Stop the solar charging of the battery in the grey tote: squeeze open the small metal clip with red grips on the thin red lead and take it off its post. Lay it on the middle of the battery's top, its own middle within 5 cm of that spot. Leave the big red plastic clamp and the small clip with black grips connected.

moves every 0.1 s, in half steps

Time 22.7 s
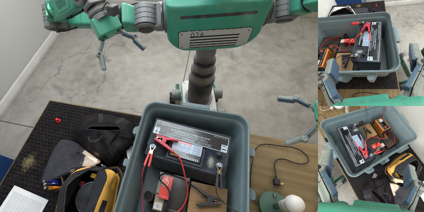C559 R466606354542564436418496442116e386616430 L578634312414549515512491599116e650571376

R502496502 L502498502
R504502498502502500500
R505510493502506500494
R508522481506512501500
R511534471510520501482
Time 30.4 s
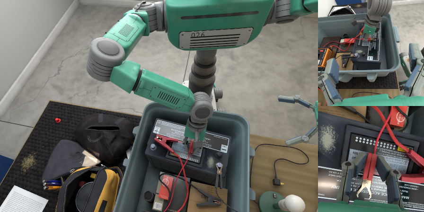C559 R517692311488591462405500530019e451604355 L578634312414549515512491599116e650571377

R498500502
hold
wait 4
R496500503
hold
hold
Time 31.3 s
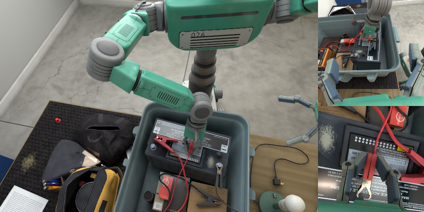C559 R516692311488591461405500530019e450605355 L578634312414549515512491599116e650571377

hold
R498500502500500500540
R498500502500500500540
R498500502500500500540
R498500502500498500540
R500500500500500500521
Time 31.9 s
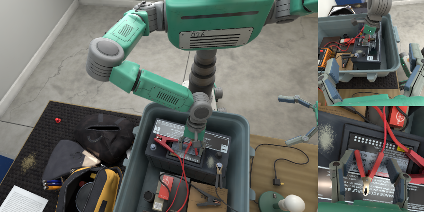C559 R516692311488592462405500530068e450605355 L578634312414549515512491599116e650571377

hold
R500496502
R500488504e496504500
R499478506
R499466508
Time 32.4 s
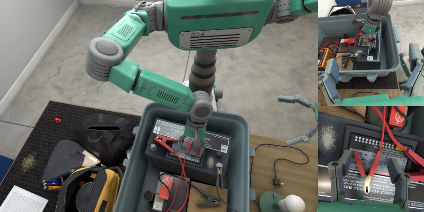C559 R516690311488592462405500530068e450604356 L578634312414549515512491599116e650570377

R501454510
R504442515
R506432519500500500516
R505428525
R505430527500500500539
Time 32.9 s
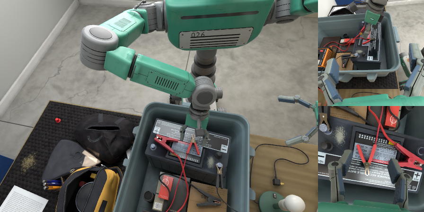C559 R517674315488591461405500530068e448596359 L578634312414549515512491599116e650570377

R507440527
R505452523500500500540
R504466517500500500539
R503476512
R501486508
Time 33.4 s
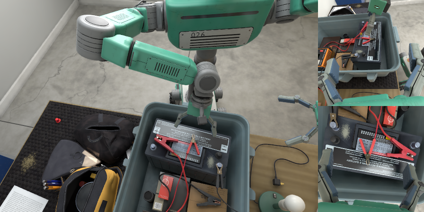C559 R519665320488591461405500530116e447590363 L578634312414549515512491599116e650571376

hold
hold
hold
hold
hold
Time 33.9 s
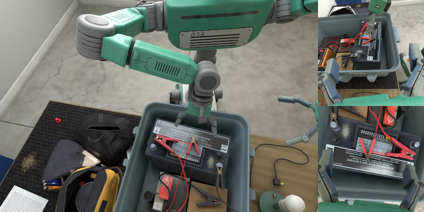C559 R519664320488591461405500530116e447589363 L578634312414549515512491599116e650570376

hold
hold
hold
hold
hold
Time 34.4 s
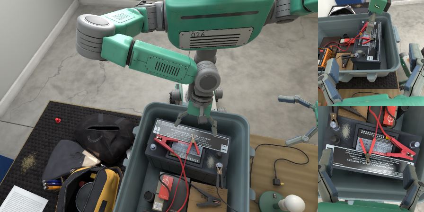C559 R519664320488591461405500530116e447589363 L578634312414549515512491599116e650570377

done
